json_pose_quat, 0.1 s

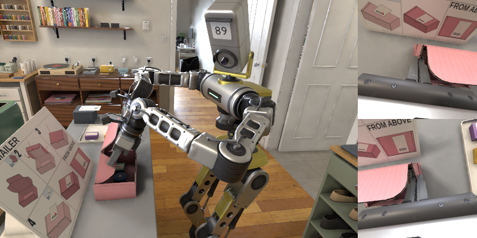R 509 -37 154, 50 -9 -86, -13 -99 2, 2. L 549 158 152, 49 -12 -86, -27 -96 -2, 2. Base. Camera 569 800 574, -33 -86 -40, -94 34 4
{"right": {"position": [0.509, -0.037, 0.154], "rotation": [0.028, 0.963, -0.062, 0.262], "gripper": 0.002}, "left": {"position": [0.549, 0.158, 0.152], "rotation": [0.025, 0.956, -0.135, 0.260], "gripper": 0.002}, "base": [0.000, 0.000, 0.000]}

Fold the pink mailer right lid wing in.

{"right": {"position": [0.502, -0.031, 0.148], "rotation": [0.034, 0.944, -0.114, 0.308], "gripper": 0.000}, "left": {"position": [0.540, 0.156, 0.143], "rotation": [0.030, 0.948, -0.079, 0.308], "gripper": 0.000}}
